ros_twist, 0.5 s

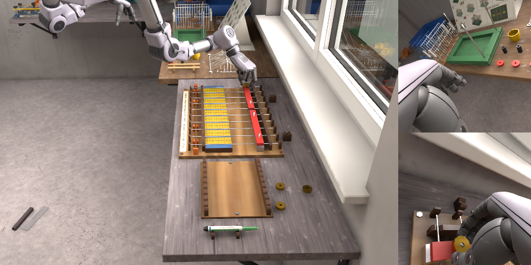R 486 -373 50, 0 1 -100, 9 -100 -1, 20, tips 15 30 124, 22 65 125, 5 65 125, -12 43 56, -28 40 51. L 488 386 191, 0 0 -100, -100 0 0, 96, tips 15 12 123, 26 -105 124, 5 -106 125, -16 -106 122, -40 -102 103. Base. Camera -790 -1170 743, 65 54 -53, 63 -77 -1

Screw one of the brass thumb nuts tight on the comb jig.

right_twist: {linear: {x: 0.001, y: 0.000, z: -0.001}, angular: {x: 0.00, y: -0.01, z: -1.98}}
right_gripper: {position: 0.005}
right_thumb: {thumb_x: 0.000, thumb_y: 0.006, thumb_z: -0.002}
right_index: {index_x: 0.000, index_y: -0.001, index_z: -0.001}
right_middle: {middle_x: 0.000, middle_y: -0.003, middle_z: -0.001}
right_ring: {ring_x: 0.000, ring_y: 0.000, ring_z: 0.000}
right_little: {little_x: 0.000, little_y: 0.000, little_z: 0.000}
left_twist: {linear: {x: 0.000, y: 0.000, z: 0.000}, angular: {x: 0.00, y: 0.00, z: 0.00}}
left_gripper: {position: 0.096}
left_thumb: {thumb_x: 0.000, thumb_y: 0.000, thumb_z: 0.000}
left_index: {index_x: 0.000, index_y: 0.000, index_z: 0.000}
left_middle: {middle_x: 0.000, middle_y: 0.000, middle_z: 0.000}
left_ring: {ring_x: 0.000, ring_y: 0.000, ring_z: 0.000}
left_little: {little_x: 0.000, little_y: 0.000, little_z: 0.000}
cmd_vel: {linear: {x: 0.000, y: 0.000}, angular: {z: 0.000}}
